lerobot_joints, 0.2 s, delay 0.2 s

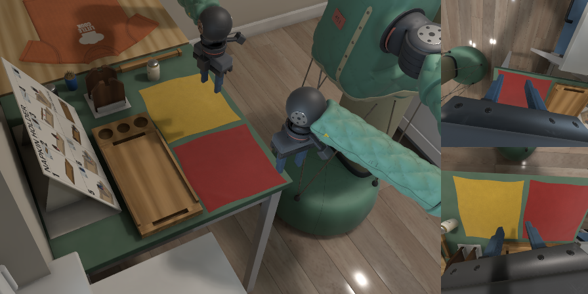R joints 95 29 -83 114 97 -97 69, 646 18 174, 0 0 -100, -28 96 0, 45. L joints 80 70 -64 125 96 -105 -36, 602 366 180, 0 0 -100, 100 -3 0, 45. Torso joints 532. Base. Camera 1145 902 1129, -34 -54 -77, -88 46 6
{"right_j1.pos": 94.6, "right_j2.pos": 29.2, "right_j3.pos": -83.1, "right_j4.pos": 113.7, "right_j5.pos": 97.1, "right_j6.pos": -96.8, "right_j7.pos": 69.1, "right_grip.pos": 41, "left_j1.pos": 80.1, "left_j2.pos": 69.6, "left_j3.pos": -64.4, "left_j4.pos": 125.1, "left_j5.pos": 96.0, "left_j6.pos": -105.1, "left_j7.pos": -36.4, "left_grip.pos": 40, "t1.pos": 531.6, "forward.pos": 0.0, "left.pos": 0.0, "turn_left.pos": 0.0}

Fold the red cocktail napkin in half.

{"right_j1.pos": 93.3, "right_j2.pos": 27.7, "right_j3.pos": -83.7, "right_j4.pos": 112.9, "right_j5.pos": 95.2, "right_j6.pos": -96.0, "right_j7.pos": 51.5, "right_grip.pos": 41, "left_j1.pos": 78.9, "left_j2.pos": 67.0, "left_j3.pos": -65.4, "left_j4.pos": 123.9, "left_j5.pos": 94.0, "left_j6.pos": -104.1, "left_j7.pos": -35.4, "left_grip.pos": 41, "t1.pos": 533.1, "forward.pos": 0.0, "left.pos": 0.2, "turn_left.pos": 0.0}
